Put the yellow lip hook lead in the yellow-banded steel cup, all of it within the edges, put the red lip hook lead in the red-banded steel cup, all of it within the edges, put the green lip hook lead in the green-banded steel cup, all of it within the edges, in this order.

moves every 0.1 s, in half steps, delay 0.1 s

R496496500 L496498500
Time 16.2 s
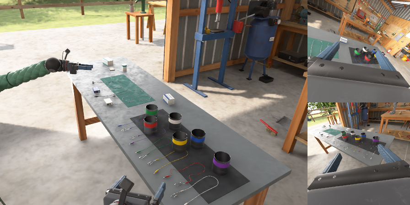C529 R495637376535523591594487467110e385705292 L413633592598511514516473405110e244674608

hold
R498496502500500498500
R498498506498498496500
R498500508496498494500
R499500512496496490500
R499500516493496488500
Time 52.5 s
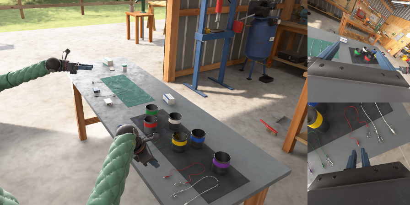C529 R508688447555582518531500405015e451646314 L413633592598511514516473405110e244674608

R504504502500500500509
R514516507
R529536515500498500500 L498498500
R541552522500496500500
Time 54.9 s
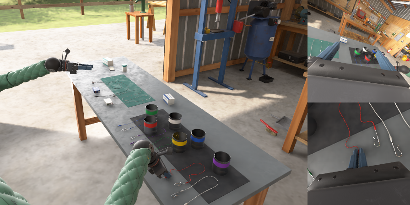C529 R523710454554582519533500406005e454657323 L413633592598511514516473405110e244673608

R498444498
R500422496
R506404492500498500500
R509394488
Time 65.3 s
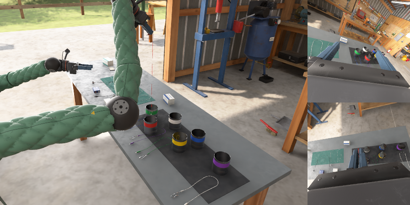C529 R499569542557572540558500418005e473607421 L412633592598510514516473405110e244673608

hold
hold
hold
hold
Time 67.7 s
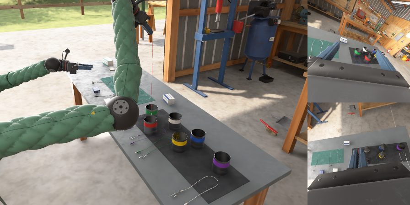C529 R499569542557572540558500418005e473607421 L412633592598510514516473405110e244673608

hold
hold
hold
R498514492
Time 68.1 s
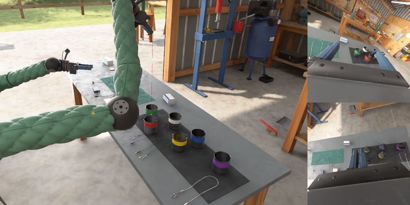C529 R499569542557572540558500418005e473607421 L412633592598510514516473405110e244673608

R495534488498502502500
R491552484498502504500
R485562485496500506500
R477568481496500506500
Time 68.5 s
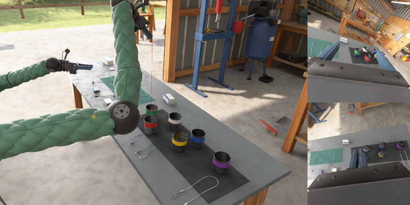C529 R498576541557573539557500418005e474611419 L412633592598510514516473405110e244673608

R473564477496500506500
R473558477496500506500
R479552483496500506500
R498534496
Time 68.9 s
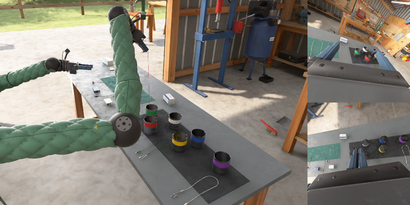C529 R494589537554576537557500418005e476620414 L412633592598510514516473405110e244673608

R518524509498500502500
R537518524498500502500
R550514532
R548510530
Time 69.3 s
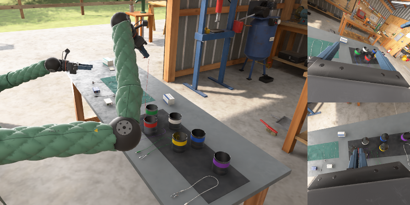C529 R496597539552578535557500418005e475623415 L412633592598510514516473405110e244673608

R537508522500500500500
R521506511
R504504500
R498502494
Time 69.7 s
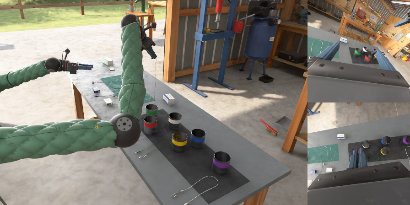C529 R504600545551579535557500418005e475623418 L412633592598510514516473405110e244673608

R496502492
R494504492500500502500
R492504490
R489504489
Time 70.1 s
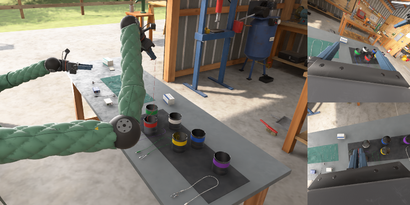C529 R504601544551578535557500418005e475624418 L412633592598510514516473405110e243673608

R487504487
R485504487
R483502487
R490500491
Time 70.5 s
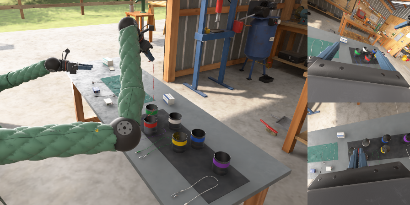C529 R501603542551579535557500418005e475625416 L412633592598510514516473405110e244673608

R496498494
hold
hold
hold
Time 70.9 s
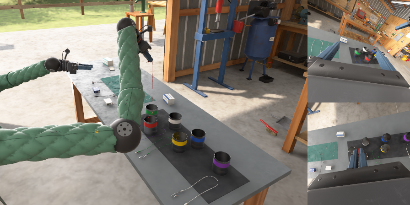C529 R500603542551579535557500418005e475626415 L412633592598510514516473405110e244673608

hold
hold
hold
R500498496
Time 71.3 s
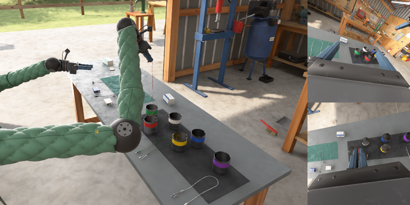C529 R500603542551579535557500418005e475626415 L412633592598510514516473405110e244673608

hold
hold
hold
hold
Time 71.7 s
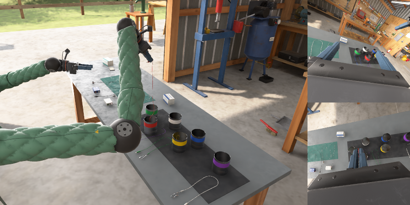C529 R500603542551579535557500418005e475626415 L412633592598510514516473405110e244673608

hold
hold
hold
hold
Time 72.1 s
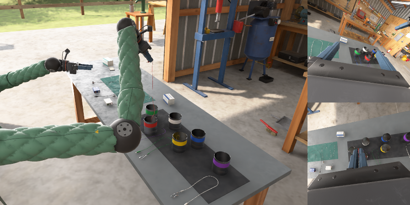C529 R500603542551579535557500418005e475626415 L412633592598510514516473405110e244673608

hold
hold
hold
hold
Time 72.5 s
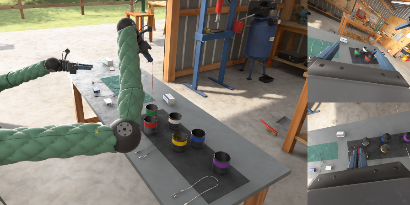C529 R500603542551579535557500418005e475626415 L412633592598510514516473405110e244673608

hold
hold
hold
hold
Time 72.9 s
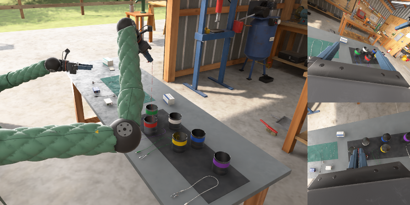C529 R500603542551579535557500418005e475626415 L412633592598510514516473405110e244673608

hold
hold
hold
hold
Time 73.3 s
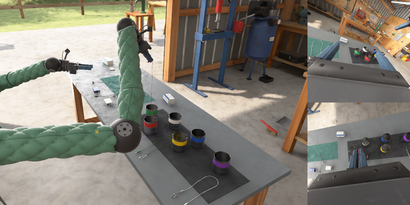C529 R500603542551579535557500418005e475626415 L412633592598510514516473405110e244673608

hold
hold
hold
hold
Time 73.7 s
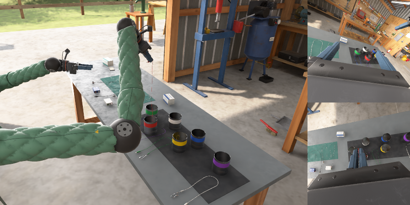C529 R500603542551579535557500418005e475626415 L412633592598510514516473405110e244673608

hold
hold
hold
hold
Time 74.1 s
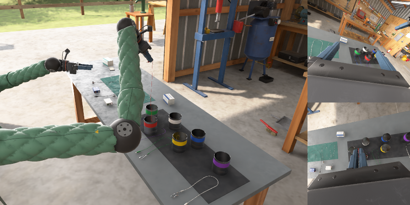C529 R500603542551579535557500418005e475626415 L412633592598510514516473405110e244673608

hold
hold
hold
hold
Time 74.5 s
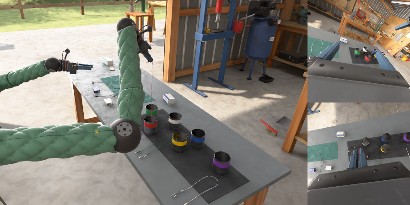C529 R500603542551579535557500418005e475626415 L412633592598510514516473405110e244673608

hold
hold
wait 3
R498500496498498502500
R498504496
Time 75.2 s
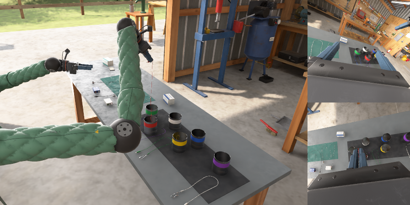C529 R500603542551579535557500418005e475626415 L412633592598510514516473405110e244673608

R498508496
R498512496500500502500
R498514496
R498514494
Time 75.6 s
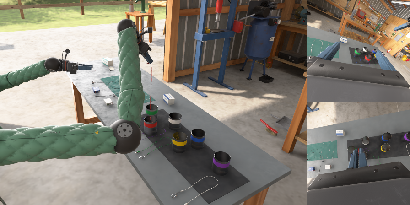C529 R499606542549580535557500418005e475627415 L412633592598510514516473405110e244673608

R498516494
R498518494
R498522496
R498526496
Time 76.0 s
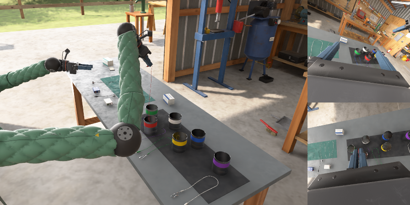C529 R499610541549580535557500418005e475629414 L412633592598510514516473405110e244673608

R500530496
R500534496
R500542496
R500548496
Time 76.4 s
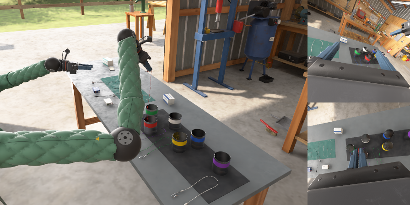C529 R499616541549580534557500418005e475633412 L412633592598510514516473405110e244673608

R500560496
R498570496
R498576496
R500582496
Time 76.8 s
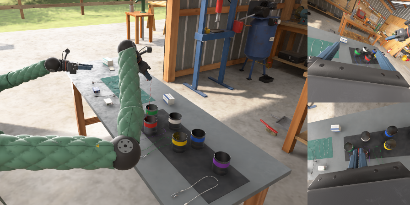C529 R499630541549580535557500418005e475640408 L412633592598510514516473405110e244673608

R500584496
R500586496
R498592498498500502500
R498590498
